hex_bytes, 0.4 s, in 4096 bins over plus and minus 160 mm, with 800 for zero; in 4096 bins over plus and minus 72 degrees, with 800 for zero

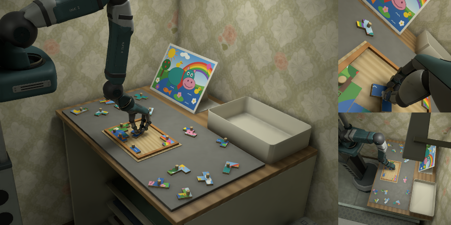R -107 808 1430, 0 100 0, 86 0 51, 7, tips 15 33 125, 21 55 126, 4 56 125. Camera 850, 1 45 89, 100 -2 0

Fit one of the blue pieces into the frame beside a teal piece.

7E97FD7A7800801807FFF8098317EC8037DE7F78007FE7F5
